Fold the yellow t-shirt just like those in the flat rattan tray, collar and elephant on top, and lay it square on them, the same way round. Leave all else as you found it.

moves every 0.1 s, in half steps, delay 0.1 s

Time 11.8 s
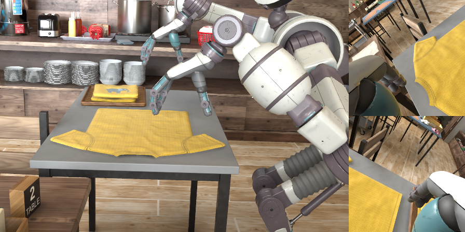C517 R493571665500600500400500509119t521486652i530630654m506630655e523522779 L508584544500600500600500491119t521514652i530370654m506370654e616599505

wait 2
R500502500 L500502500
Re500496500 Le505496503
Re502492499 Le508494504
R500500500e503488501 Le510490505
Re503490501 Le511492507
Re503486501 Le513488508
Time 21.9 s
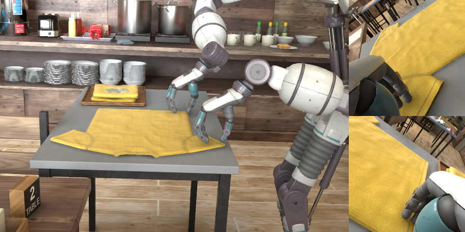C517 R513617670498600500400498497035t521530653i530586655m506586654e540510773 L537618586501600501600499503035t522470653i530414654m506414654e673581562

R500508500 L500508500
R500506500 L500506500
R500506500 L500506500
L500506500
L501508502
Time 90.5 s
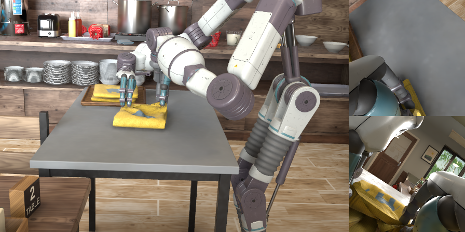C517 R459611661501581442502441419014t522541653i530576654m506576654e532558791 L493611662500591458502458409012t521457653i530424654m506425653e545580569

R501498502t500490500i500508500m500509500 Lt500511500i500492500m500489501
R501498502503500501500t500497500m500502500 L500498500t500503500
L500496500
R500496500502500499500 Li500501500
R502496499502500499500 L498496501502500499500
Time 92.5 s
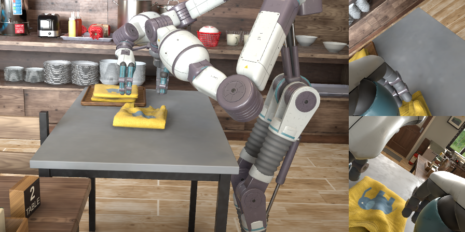C517 R459598660501598479502479402041t522527653i530589655m506589654e510533793 L493598661501599483502483401041t521473653i530412654m506411654e553579560

R499492458513500500500 L498492461511500501500
R499494452513500500500 L499496452511500501500
R501496445515500499500 L500496448511500501500
R500496441515500501500 L498496442511500501500
R500496435513500502500 L496496436511500501500
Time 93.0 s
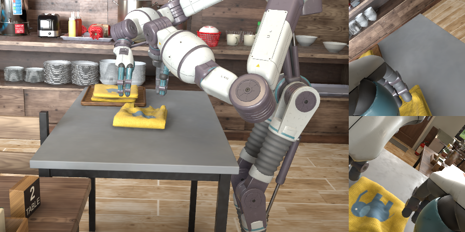C517 R459596650501600491502491400041t522527653i530589655m506589654e500531781 L492596650500600492502492400041t521473653i530412654m506411654e561575549

R499498433513500500500e455494433 L497500434510500499500
R500496435513500500500e457492432 L498500435510500499500
R501498458e473492454 L499500458
R500498481 L499500484
hold
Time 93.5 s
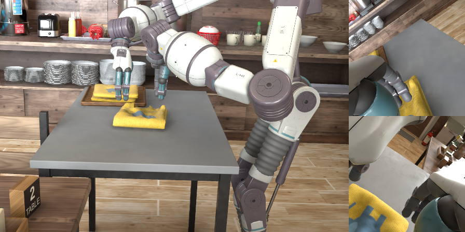C517 R459596636501600501502501400041t522527653i530589655m506589654e492530768 L492596637500600500502500400041t521473653i530412654m506411654e569570539

hold
hold
hold
hold
R499502498 L501500497
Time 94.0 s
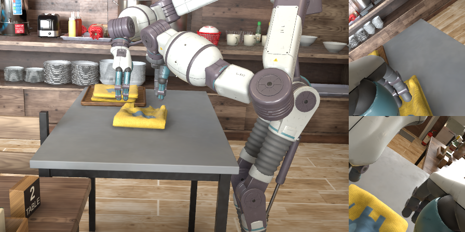C517 R459596636501600500502500400041t522527653i530589655m506589654e492530769 L492596637501600500502500400041t521473653i530412654m506411654e569570539

hold
R500500500
hold
hold
hold
R502502499500502500500t500497500i500503500m500503500 L499502498t500503500i500496500m500497500
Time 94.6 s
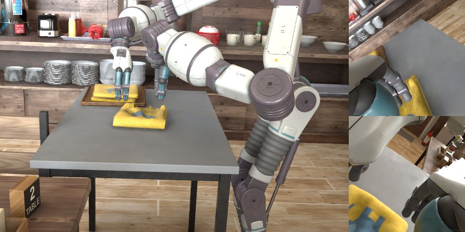C517 R459596636501600500502500400041t522527653i530589655m506589654e492530768 L492596637500600500502500400041t521473653i530412654m506411654e569570539

R503502501500504500500t500493500i500507500m500507500 L499504496t500507500i500493500m500493500
R504504501500506500500t500490500i500510500m500510500 L498506494i500493500
R504504501500506500500t500489500i500511500m500511500 L500506494
R506506500500508500500t500489500i500511500m500511500 L500506494
R504506501500508500500t500489500i500511500m500511500 L499508492
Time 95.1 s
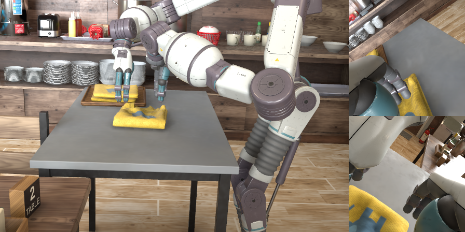C517 R460597636501600500497500400067t521514653i530602655m506602654e492531769 L492597635500600500502500400055t521479653i530404655m506404655e570569538

R506508500500510500500t500490500i500509500m500509500 L499510490
R506510500501512502500 L499512490
R508514499501514502500 L499514490
R507516502500516500500 L499518490
R507518502500518500500 L499520490e515506501
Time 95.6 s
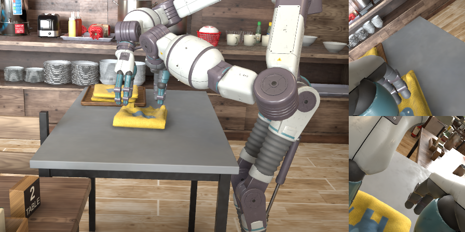C517 R462600636500600500486500401086t521505653i530611655m506611654e495533770 L491600633501600500502500400055t521479653i530404655m506404655e572569537

R505520503500518500500 L498522492e513506502
R504520501501518502500 L498522494501500502500e511506503
R503522501501516502500 L498524494
R502524499500512500500 L499526496
R500522500 L497522499
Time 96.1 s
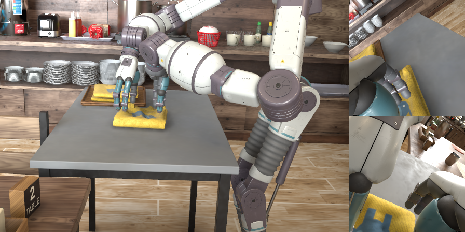C517 R463605636500600500472500404086t521505653i530611655m506611654e498538771 L491606631500600500502500400055t521479653i530404655m506404655e574570538

R500524500 L497522499
R501524502501500502500 L499524498
R500520500 L499522498
R502518499 L500518500
R500516500 L500516500
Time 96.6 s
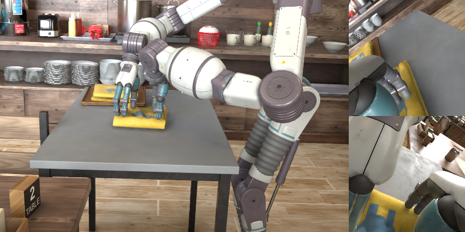C517 R463610636500600500471500404086t521505653i530611655m506611654e499541770 L491612631500600500502500400055t521479653i530404655m506404655e576571538

R500514500 L500514500
R500512500e499498498 L500512500
R502510499 L500510500
R500506500
hold
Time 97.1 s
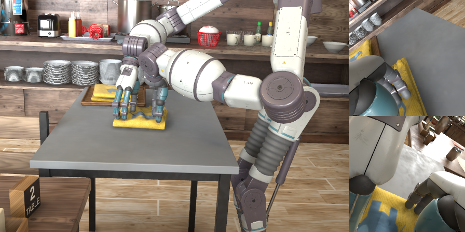C517 R463613636500600500471500404086t521505653i530611655m506611654e499541770 L491614631500600500502500400055t521479653i530404655m506404655e576571539

L500500500
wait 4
R499500503 L501500502
hold
hold
hold
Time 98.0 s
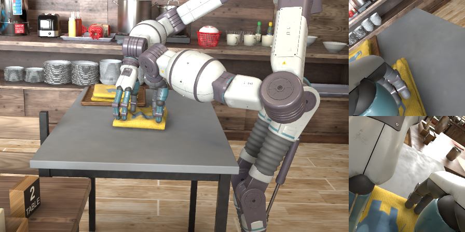C517 R462613637500600500471500404086t521505653i530611655m506611654e499541770 L491614631500600500502500400055t521479653i530404655m506404655e576571539

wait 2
R500504500 L500504500
R500508500 L500506500
R500510500 L500508500
R500508500 L500506500
R500508500 L500506500
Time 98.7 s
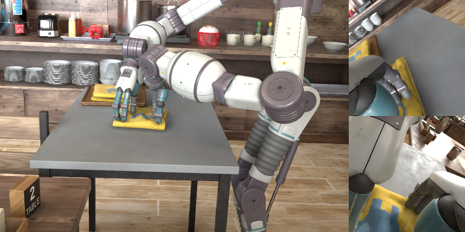C517 R462614637500600500471500404086t521505653i530611655m506611654e500542770 L491616631500600500502500400055t521479653i530404655m506404655e577572539

R500508500 L500506500
R500508500 L498506501
L498506501
R500506500 L500506500
Ri499500500 L500504500t501501500
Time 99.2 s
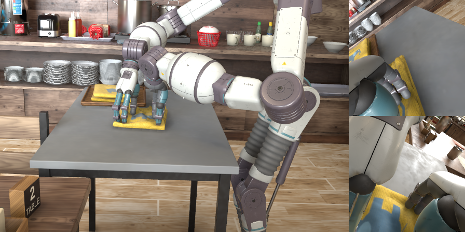C517 R462615637500600500471500404086t521504653i530611655m506611654e500542770 L491617631500600500502500400055t521479653i530404654m506404654e577572540

R500506500
Rm500501500 L498504501
hold
R501506502t501501500 L500504500
L499504498
Rm501501500
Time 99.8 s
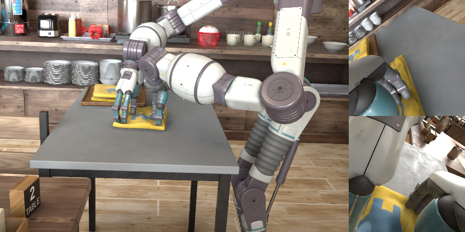C517 R463616637500600500471500404087t521504653i529611655m506611654e500543770 L491617631500600500502500400055t522480653i530404654m506404654e577572540

hold
R498506501i500499500
Rt501501500 Lt500501500
hold
R500504500t501502500i500499500m500499500 Lt500502500i500498500m500498500
R500498500t500505500i500495500m499495500 L500496500t500505500i500495500m500495500
R500492500t500509500i500492500m499492500 L500490500t500506500i500494500m500494500
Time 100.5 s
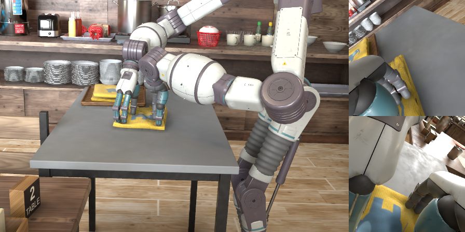C517 R463616637500600500471500404084t521505653i530610655m506610654e500543770 L491617631500600500502500400058t521481653i530403654m506403654e577572540

R498484501t500506500i500490500m500490500 L498482501
R498478501499498498500t500505500i500495500m500495500 L499476503t500504500m500499500
R499472503t500505500i500496500m500496500 L499470504t500501500i500501500m500501500
R499470503500498500500t500500501i501500500m500500501 L501468504t500499500
R499470504500496500500t500506500i500495500m500497500 L502468506t500496500
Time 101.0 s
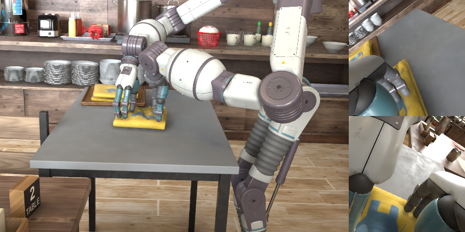C517 R462610637500600500472500404067t521514653i530601655m506601654e499540771 L491611632500600500502500400066t521486653i530399654m506400654e575571539

R498470507500494500500t501515499i500490499m500495499 L502470512t500493500i500503500m500501500
R496472520499490498500t500501500i500499500m500499500 L501474529t500499500i500501500
R495474535499486498500t500498500 L503476547501500497500
R493480555499482498500t499494500 L503478568i500499500
R492484566500480500500t500498500 L504482583e465534555
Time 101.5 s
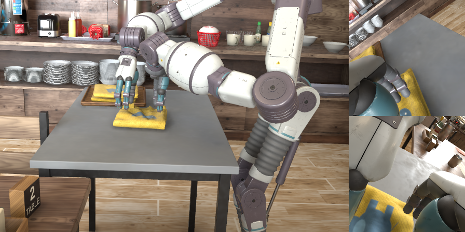C517 R462603643500600500482500402062t521517653i530599655m506600655e498534777 L491604641501600501502501400062t521483653i530401654m506400654e570573543

R491490568499482498500 L502490585498500501500
R493496563497484499500e514472544 L504496577
R493500557497486499500 L502500565496500501500
R495504550497488499500 L503504556
R497510543497492499500 L503508547496500499500
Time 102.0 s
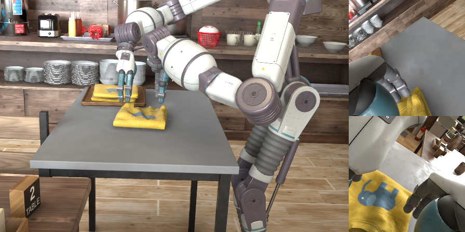C517 R460602659500600498496498400063t521516653i530599655m506600655e503528787 L492603659500600498502498400063t521484653i530401654m506400654e562580556

R497510537496494499500 L500508538
R497508530496494499500 L500510532
R498508526 L500510525498500501500
R498508520500496500500 L500508521
R499510517500496500500 L502506518498500501500
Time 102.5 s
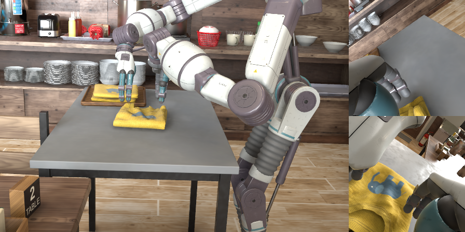C517 R459604666500600495500495400063t521516653i530599655m506600655e507528792 L492606667500600496502496400063t521484653i530401654m506400654e559582562

L501506510
R499504504
hold
R500500500
L500500500
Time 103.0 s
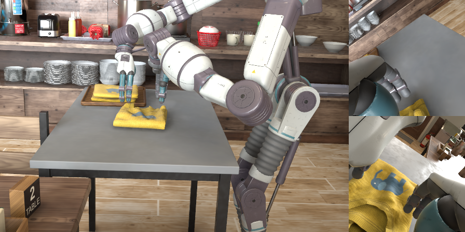C517 R459605667501600495502495400063t521516653i530599655m506600655e507529793 L492606668500600495502495400063t521484653i530401654m506400654e559582563

hold
R501504502498500501500 L501504502
R501508502 L501508502498500501500
R501514502 L499514503496500499500
R501516502498500501500 L499516503496500499500
R501520504496500499500 L499520503496500499500
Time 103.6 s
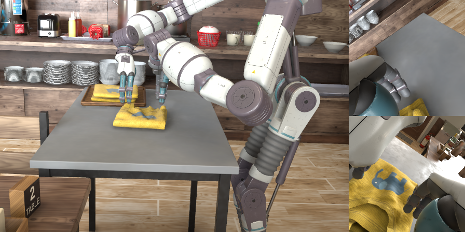C517 R459607668500600494502494400063t521516653i530599655m506600655e508530793 L492608668500600493502493400063t521484653i530401654m506400654e558583564

R502524506496500499500 L499524504494500500500
R504524505496500501500 L497524505494500500500
R504524505496500501500 L499524504494500500500
R501520504496500501500 L499520503
R501516504e503504503 L499516503496500501500
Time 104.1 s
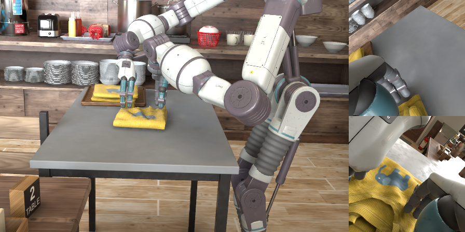C517 R460612668500600491502491400063t521516653i530599655m506600655e511533794 L492614669501599488502488401063t521484653i530401654m506400654e558583566

R501512502498500501500e501500502 L501512502
R501508502 L501510502498500501500
L500504500
hold
hold
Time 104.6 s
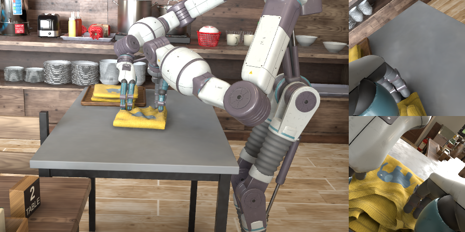C517 R460615669500599490502490401063t521516653i530599655m506600655e511533794 L492616669500599487502487401063t521484653i530401654m506400654e558584566

hold
R500502500
R500504500 L500504500
R500508500 L500506500
R499508498 L499508498
R499508498 L499506498
R500508500 L499508498
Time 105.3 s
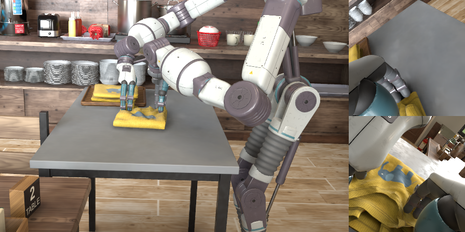C517 R460616669500599490502490401063t521516653i530599655m506600655e511534793 L492617669500599487502487401063t521484653i530401654m506400654e558584566

R500508500 L500508500
R500508500 L500508500
R499508498 L500506500
L499506498
R500506500i500501500 L499506498m500499501
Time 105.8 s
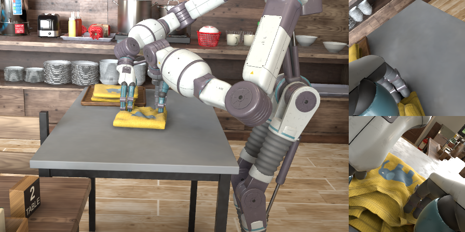C517 R460617668500599489502489401063t521516653i530599655m506600655e511535793 L492618669500599487502487401062t521484653i530401654m506401654e559584566

L499506498m500498501
hold
R500508500
L499506498
hold
Ri499501500 Lm501497501
hold
Lm501497502
Rt501500500
Lm500497502
R500508500497500499500t501502500i501499500m500498500 Lt500498500i500501500m500500501
R500506500t500505500i501495500m500495500 Lt500495500i500505500m500504500
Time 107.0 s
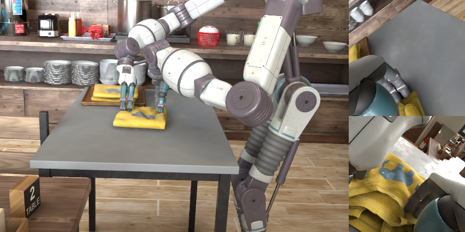C517 R460617669500599490502490401063t521516653i529600654m506600654e511535793 L492618669500599488502488401062t521484653i530401654m506401654e559584566

R500506500496500499500 L499506496495500497500m500505500
R499508498496500499500i500495500m500495500 L499506496493500498500t500495500i500505500m500505500
R499508498494500500500t500504500i500495500m500495500 L499504496t500496500i500505500m500504500
R501508497494500500500i500495500m500495500 L499506496496500499500t500496500i500505500m500504501
R501508497494500500500t500504500i500495500m500495500 L499506496496500499500t500496500i500505500m500504501
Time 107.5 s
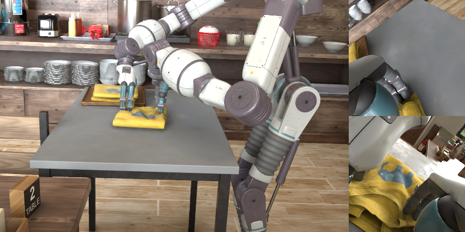C517 R460617668500599487502487401054t521519653i530593655m506593654e512536794 L492618669500599486502486401049t521478653i530408654m506408654e558584566

R501508497493500498500t500505500i500495500m500495500 L499504496494500500500t500496500i500504500m500503501
R499508498493500498500i500495500m500495500 L499506496t500496500i500504500m500504501
R499508498492500501500t501505500i500495500m500495500 L499506496496500499500t500495500i500504500m500504501
R501508496492500501500t501505500i500495500m500495500 L499506496495500497500t500495500i500504500m500504500
Rt500505500i500495500m500495500 Lt500495500i500504500m500504501
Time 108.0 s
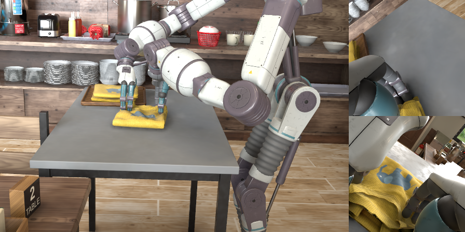C517 R460617668500598482502482402043t521522653i530586655m506585655e514537794 L492619668500599483502483401036t521473653i530415654m506417654e557583567

R501508497493500498500t500505500i500495500m500495500 L499506496496500499500t500495500i500504500m500504501
R501508497492500501500t500505500i500495500m500495500 L499506496496500499500t500495500i500504500m500503501
R501508497492500501500t500505500i500494500m500494500 L501504496496500499500t500494500i500504501m500504501
R501508497494500500500t500505500i500494500m500494500 L501506496496500499500t500494500i500504501m500504501
R501508497494500500500t500505501i500494500m500494500 Lt500494500i500505500m500504501
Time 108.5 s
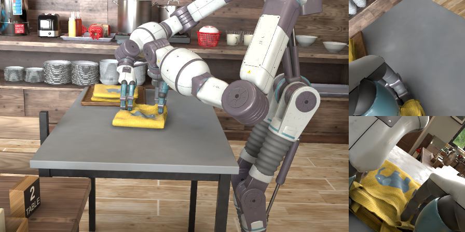C517 R460616667500598478501478402030t521528653i530578655m506578655e516539795 L492619667500598480502480402024t521466654i530421655m506424654e556583567

Rt500505500i500494499m500494499 L499506496t500493499i500507499m500505500
Rt500505500i500494499m500494499 Lt500493499i500506499m500505500
Rt500507500i500494500m500494500 Lt500493499i500505500m500504500
R499508498m500495500 Lt500498499i500504500m500504500
Rt500506500i500495500m500494500 Li500505500m500505500
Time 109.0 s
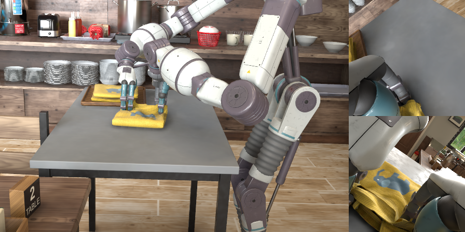C517 R460617667500597476502476403015t521535653i530570655m506570655e516539795 L492619667500598479502479402012t521462654i530428655m506430654e556583567

Rt500507500i500493500m500493499 L499506498i500506500
Rt500508499i500493499m500493499 Lt501497500i500506500m500505500
R500510500t500504499i500493498m500497498 Lt501497500i500507499m500505500
Rt501515496i499490496m501493497 L497506499i500507499m500505500
Rt502524493i499485494m501490495 Lt501490498i500506498m500502499
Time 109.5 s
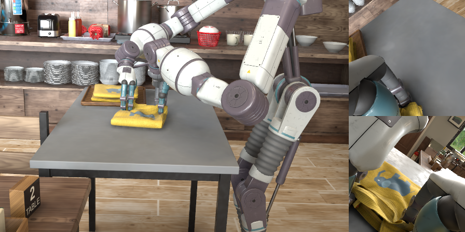C517 R460617667500597476502476403009t522537654i530565655m505567656e516540795 L492619667500598479502479402010t521465654i530435655m506435655e556583567

R501508502t503531490i499480492m501488495 Lt502479495i500511496m500505497
R499508503 L499506498t503469491i499517493m500508496
Ri495482492 L499506498t503468489i499518492m501509495
Rt501530489m501488494 Lt503469489m501509496
Ri493484493 Lt503468489i496518492
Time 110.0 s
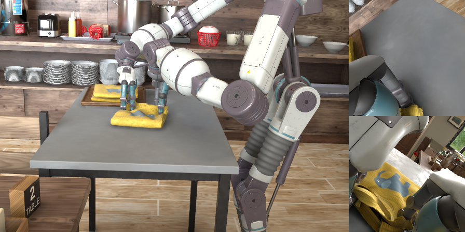C517 R460617666500597475502475403004t522540654i532563655m505565655e517540795 L492619667500598479502479402005t521463654i535439654m506437654e556583567

Ri500481492 Li492514494
hold
Li494515493m500510495
Lt506468489i501518492
Ri493484493
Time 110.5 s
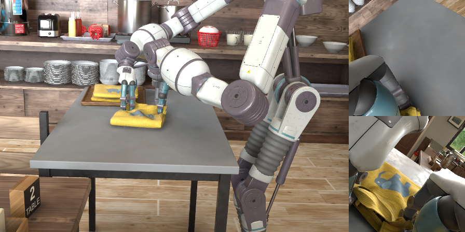C517 R460617666500597475502475403003t523540654i536562655m505565655e517540795 L492619667500598479502479402004t518463654i529439654m505437654e556583567

hold
hold
Rt502530489i494482492
hold
R498504501m501488495 L497500499
R499498503i491486494 L499496498
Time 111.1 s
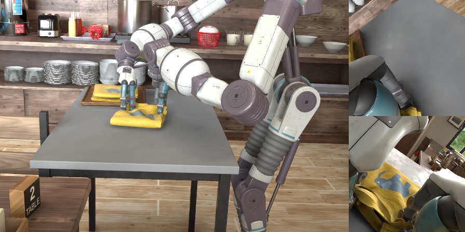C517 R460617666500597475501475403002t522540654i538560654m505565655e517540795 L492619667500598479502479402004t518463654i529439654m504437654e556583567

R498492501 L499488498
R498484501t502531489i493484492 L499482498
R497476499500498500500i496482492m502488494 L499474498497500499500
R499470498 L499468498
R499466496i492485493 L499462498
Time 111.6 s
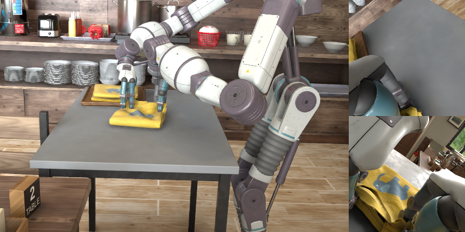C517 R460612666500597476502476403002t521540654i536560654m506564656e516538796 L492615666500598478502478403004t518462654i529439654m504438654e553582567

R499462498 L501462497
R499462496i496482492 L501464497
R499466496i502480491e491480505 L501466497
R499472498501500497500 L499470498
R500476500 L499476498
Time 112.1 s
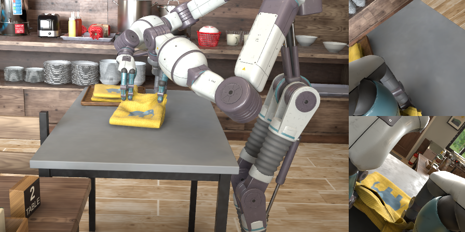C517 R460604666500597476502476403002t521540654i531563655m507563655e514533797 L492605666500597478502478403004t518462654i529439654m504438654e550581566

R500482500 L499482498
R500490500 L502486499
R500494500 L500492500
hold
hold
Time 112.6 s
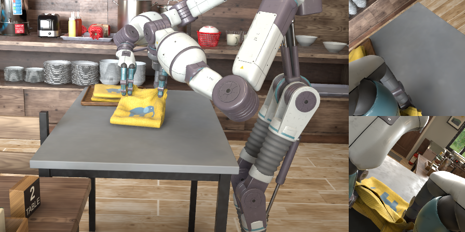C517 R460600666501597476502476403002t520540654i529563655m507563655e514532797 L491601666501597478502478403004t518462654i529439654m504438654e548580566

hold
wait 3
R498492494 L501492496
R497482490 L500482494500498500500
R498474488 L499474490
R498474488503498501500 L501476489
